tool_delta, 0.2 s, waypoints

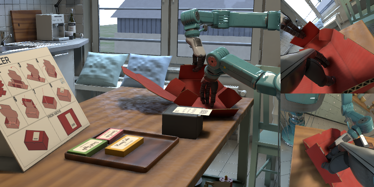R 242 270 1768, -12 94 33, 33 35 -88, 0, tips 17 40 123, 21 53 125, 8 50 124. L 281 385 1618, 0 100 0, 23 0 -97, 42, tips 15 -18 124, 21 -75 125, 4 -75 125. Base. Camera 1253, 0 21 98, 100 0 0

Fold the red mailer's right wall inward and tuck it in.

R503494505501503510500t501535480i498476486m497490493 L500501507500500500501t500500500i500500500m500500500 B500500500
